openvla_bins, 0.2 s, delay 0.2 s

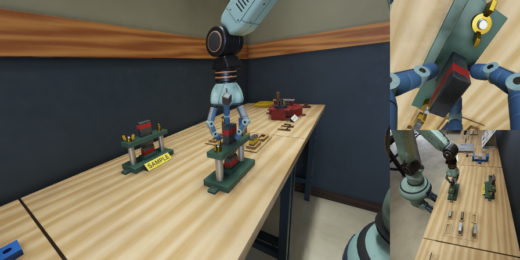R 97 12 569, 8 96 27, -79 -11 61, 43, tips 0 -31 146, 24 15 146, -24 15 146. Base. Camera 1160, -9 -96 -28

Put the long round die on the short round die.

126 113 124 128 128 128 77 128 128 128 128 128 128 128 128 128 128 128 128
